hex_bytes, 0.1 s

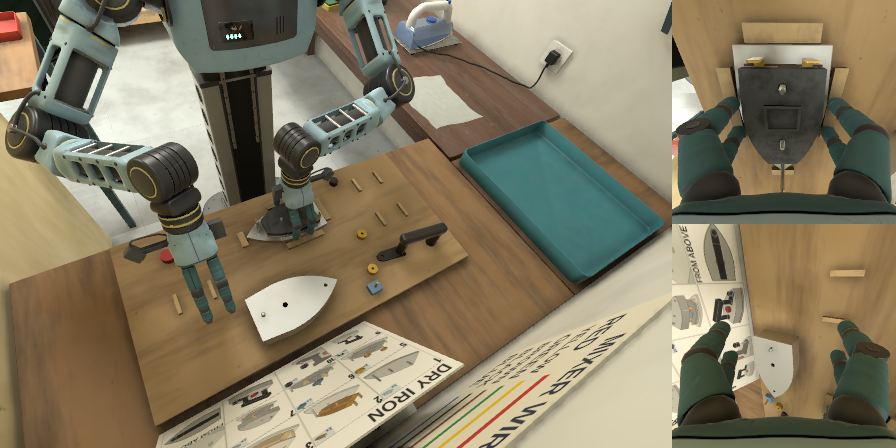R -151 573 224, 19 90 -39, -46 43 78, 112, tips 19 -64 131, 19 64 131, -19 64 131, -19 -64 131. L -19 660 447, -1 100 -1, 49 0 -87, 92, tips 19 54 131, 19 -54 131, -19 -54 131, -19 53 131. Base. Camera 1507, 11 83 54, 99 -13 0

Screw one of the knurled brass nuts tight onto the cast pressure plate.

80080080080080080000C8008008008008008008008008008008008008018007D4800800800317800800800800800800800800800800800800800800800
